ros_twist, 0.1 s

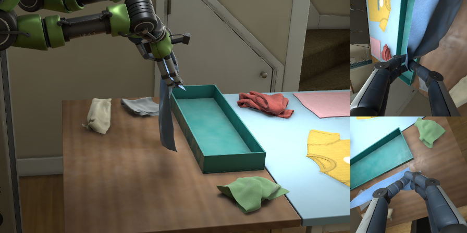R 407 -146 283, 38 0 -93, -34 -93 -14, 0, tips 0 -6 146, 12 -1 146, -12 3 147. L 406 86 280, 61 -1 -79, -79 -9 -61, 0, tips 0 5 146, 12 -6 148, -12 -4 146. Base. Camera 127 -1543 788, 18 90 -39, 98 -18 4

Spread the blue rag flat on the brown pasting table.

right_twist: {linear: {x: 0.000, y: 0.000, z: 0.000}, angular: {x: 0.00, y: 0.00, z: 0.00}}
right_gripper: {position: 0.000}
right_thumb: {thumb_x: 0.000, thumb_y: 0.000, thumb_z: 0.000}
right_index: {index_x: 0.000, index_y: 0.000, index_z: 0.000}
right_middle: {middle_x: 0.000, middle_y: 0.000, middle_z: 0.000}
left_twist: {linear: {x: 0.000, y: 0.000, z: 0.000}, angular: {x: 0.00, y: -0.05, z: 0.02}}
left_gripper: {position: 0.000}
left_thumb: {thumb_x: 0.000, thumb_y: 0.000, thumb_z: 0.000}
left_index: {index_x: 0.000, index_y: 0.000, index_z: 0.000}
left_middle: {middle_x: 0.000, middle_y: 0.000, middle_z: 0.000}
cmd_vel: {linear: {x: 0.000, y: 0.000}, angular: {z: 0.00}}
